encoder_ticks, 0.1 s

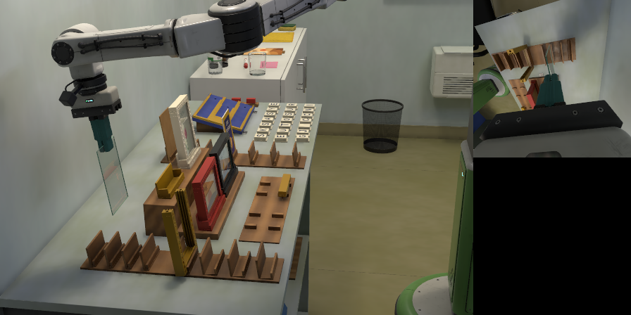R joints -72 81 93 67 -82 -92 92, 773 339 287, -14 0 -99, 99 4 -14, 1. Torso joints 557. Base. Camera 187 1586 778, 21 -91 -37, -98 -22 -3
1225,2973,3107,2808,1112,1003,3099,1,557,0,0,2048

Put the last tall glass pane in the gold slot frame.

1150,2981,3063,2922,1116,941,3066,4,558,0,0,2048
